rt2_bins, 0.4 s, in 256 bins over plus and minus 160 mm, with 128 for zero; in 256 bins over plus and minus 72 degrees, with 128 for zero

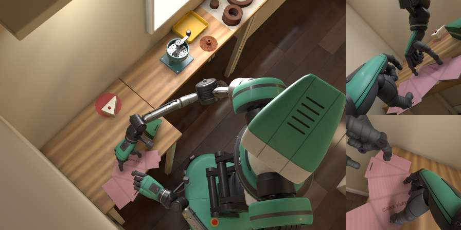R 517 -100 15, -15 25 -96, 83 56 2, 60, tips 15 -7 123, 15 92 127, 6 43 75, -10 40 67, -22 39 60. L 476 -11 65, 51 -31 -80, -62 52 -60, 41, tips 15 -8 117, 15 -86 118, 6 -43 74, -10 -40 66, -22 -39 59. Base. Camera 426 299 1635, -7 -35 -93, -100 8 4

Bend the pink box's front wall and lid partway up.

0 128 128 128 128 128 128 137 128 128 128 128 128 128 128 128 128 128 128 128 128 128 128 174 179 121 129 125 112 146 128 128 128 128 128 128 128 128 128 128 128 128 128 128 128 128 128 128
